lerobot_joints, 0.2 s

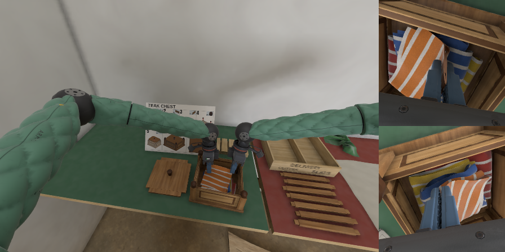R joints 98 59 -123 119 94 -62 -15, 604 -282 104, -16 17 -97, -92 33 20, 3. L joints 89 9 -113 95 101 -67 -28, 636 -177 82, -23 -3 -97, 92 -33 -21, 5. Torso joints 759. Camera 152 -17 732, 79 -10 -60, -13 -99 0
{"right_j1.pos": 97.6, "right_j2.pos": 59.0, "right_j3.pos": -122.7, "right_j4.pos": 119.0, "right_j5.pos": 93.8, "right_j6.pos": -61.7, "right_j7.pos": -14.8, "right_grip.pos": 2, "left_j1.pos": 89.2, "left_j2.pos": 8.6, "left_j3.pos": -112.8, "left_j4.pos": 94.6, "left_j5.pos": 101.2, "left_j6.pos": -66.8, "left_j7.pos": -27.9, "left_grip.pos": 4, "t1.pos": 759.1}

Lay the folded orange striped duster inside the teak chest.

{"right_j1.pos": 97.3, "right_j2.pos": 58.8, "right_j3.pos": -122.7, "right_j4.pos": 118.5, "right_j5.pos": 94.3, "right_j6.pos": -61.7, "right_j7.pos": -15.3, "right_grip.pos": 0, "left_j1.pos": 89.1, "left_j2.pos": 8.5, "left_j3.pos": -112.8, "left_j4.pos": 94.2, "left_j5.pos": 101.2, "left_j6.pos": -66.8, "left_j7.pos": -28.1, "left_grip.pos": 5, "t1.pos": 759.3}
